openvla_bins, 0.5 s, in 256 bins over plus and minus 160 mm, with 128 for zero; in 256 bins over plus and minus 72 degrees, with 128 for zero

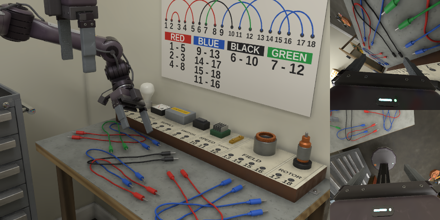R -157 -92 642, 0 94 34, 52 29 -80, 110. L -83 52 1094, 35 86 -37, 54 14 83, 110. Base. Camera 512, 0 -94 -34

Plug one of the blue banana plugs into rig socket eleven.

128 128 128 128 128 128 255 152 111 148 158 152 132 255 128 128 128
